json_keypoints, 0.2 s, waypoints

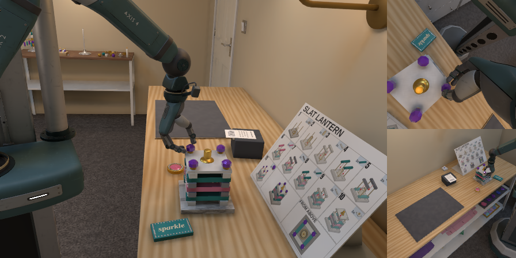R 69 500 159, 14 59 -80, -18 -78 -60, 22, tips 15 28 124, 22 66 125, 4 66 125. Base. Camera 766 121 545, -80 46 -39, 48 88 5
{"arm": {"points": [53.0, 429.0, 255.1, 73.2, 516.1, 172.3, 65.5, 483.1, 146.6], "thumb": [15.1, 28.2, 124.3], "index": [21.5, 65.6, 125.1], "middle": [3.7, 65.7, 124.9]}, "base": [0.0, 0.0, 0.000]}

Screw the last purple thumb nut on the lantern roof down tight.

{"arm": {"points": [52.6, 430.1, 254.8, 73.5, 516.1, 171.2, 65.8, 484.4, 146.7], "thumb": [15.1, 30.6, 124.3], "index": [21.5, 63.6, 125.1], "middle": [3.7, 63.7, 124.9]}}
